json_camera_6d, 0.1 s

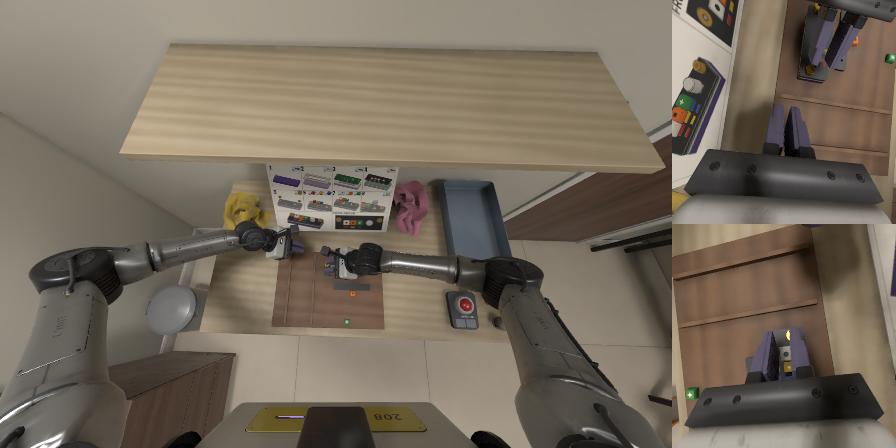R -17 145 766, -65 26 71, 3 -93 36, 17. L -127 83 754, 67 29 68, -3 93 -36, 7. Base. Head 0 69. Camera 832, 0 -36 -93
{"right": {"position": [-0.017, 0.145, 0.766], "rotation": [-0.757, -0.257, -0.601, 0.030, -0.932, 0.361], "gripper": 0.017}, "left": {"position": [-0.127, 0.083, 0.754], "rotation": [0.740, -0.224, -0.634, -0.030, 0.931, -0.363], "gripper": 0.007}, "base": [0.000, 0.000, 0.000], "head": [-0.001, 1.200]}

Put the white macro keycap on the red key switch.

{"right": {"position": [-0.017, 0.146, 0.770], "rotation": [-0.757, -0.256, -0.601, 0.029, -0.932, 0.360], "gripper": 0.010}, "left": {"position": [-0.127, 0.082, 0.754], "rotation": [0.740, -0.224, -0.634, -0.030, 0.931, -0.363], "gripper": 0.008}, "base": [0.000, 0.000, 0.000], "head": [-0.003, 1.200]}
